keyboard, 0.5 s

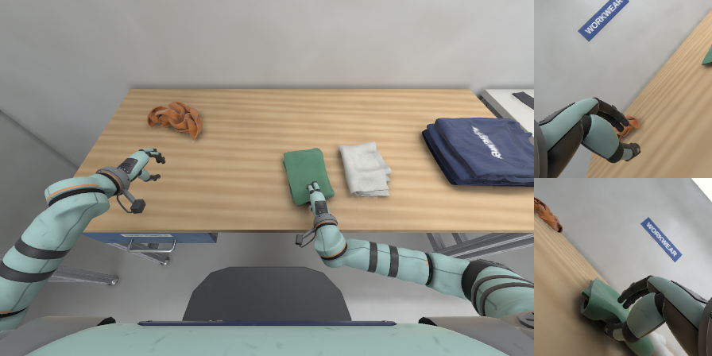R 144 581 310, -3 74 67, -4 -67 74, 36, tips 13 15 104, 18 63 105, 3 63 105. L -300 439 317, 8 91 41, -15 42 -89, 30, tips 13 -18 104, 18 -61 105, 4 -61 105. Base. Head 0 53. Camera 1411, 0 84 55, 100 0 0

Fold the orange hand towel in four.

R> r1 s3 x1
